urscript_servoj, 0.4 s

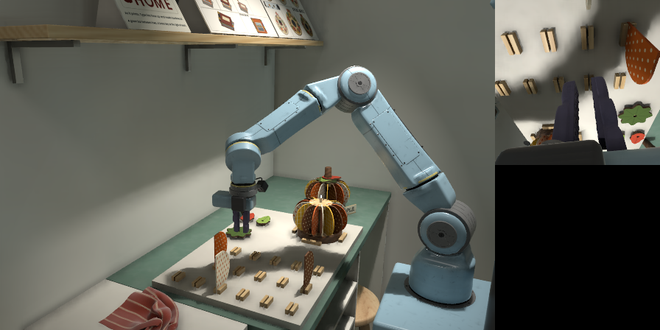R joints 8 34 47 100 -48 69 -67, 516 202 150, -1 0 -100, 99 13 -1, 13. Torso joints 452. Base. Camera 47 1084 581, 45 -86 -26, -89 -46 0
servoj([0.1395, 0.6014, 0.8153, 1.7459, -0.8338, 1.2049, -1.1744])
rq_move(209)
set_torso([0.452])
set_base([0.000, 0.000, 0.0000])

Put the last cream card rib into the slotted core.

servoj([-0.0595, 0.6836, 0.7430, 1.5977, -0.8615, 1.2630, -0.9824])
